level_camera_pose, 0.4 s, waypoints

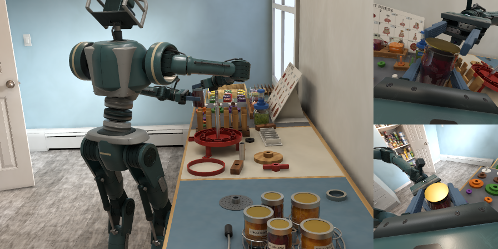R 38 470 2318, -69 29 67, 70 0 72, 59. L 41 534 2321, 96 9 -26, -26 -1 -97, 65. Base. Camera 699, -1 28 96, 100 5 0
R510617829431529567570500572059 L510633830596509474474499403065 B500500500

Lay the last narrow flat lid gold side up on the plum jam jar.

R510618829431529567570501572055 L510633830596509474474500403055
